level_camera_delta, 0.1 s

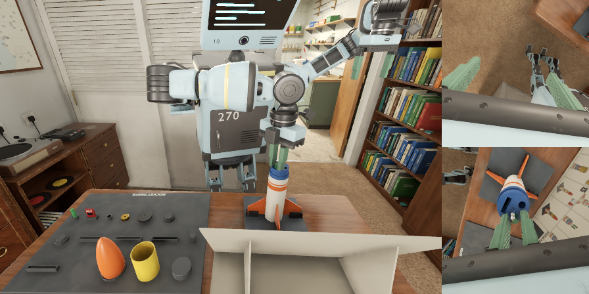R 151 299 483, -1 100 -1, 59 0 -81, 18. L 511 101 732, 0 100 0, -97 0 -23, 110. Base. Camera 521, -1 45 89, 100 2 0

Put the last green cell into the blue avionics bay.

R500493500 L500500500 B500500500
